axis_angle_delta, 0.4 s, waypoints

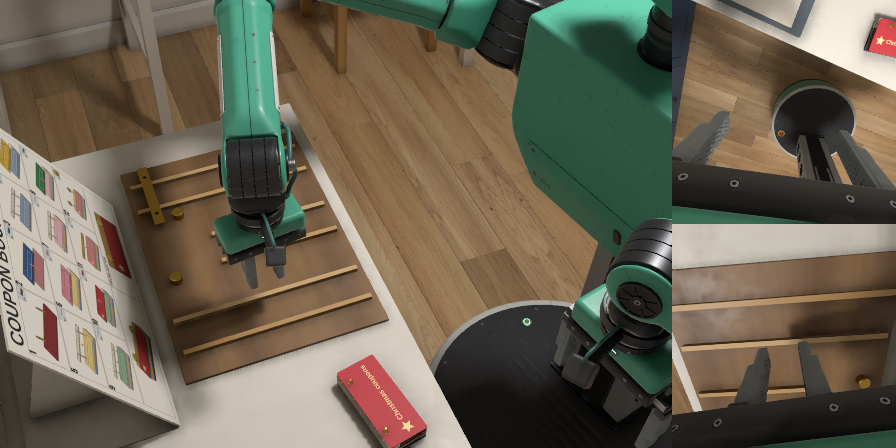R 564 -168 76, -1 0 -100, 99 -11 -1, 30. L 401 279 233, 0 0 -100, 0 -100 0, 110. Base. Camera 905 539 1059, -36 -56 -75, -84 54 0

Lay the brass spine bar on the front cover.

right position: 2.9 -16.1 -0.4; rotation: -0.08 0.01 -1.00 2.9
left position: 0.0 -0.1 0.0
base: 0.0 0.0 0.0
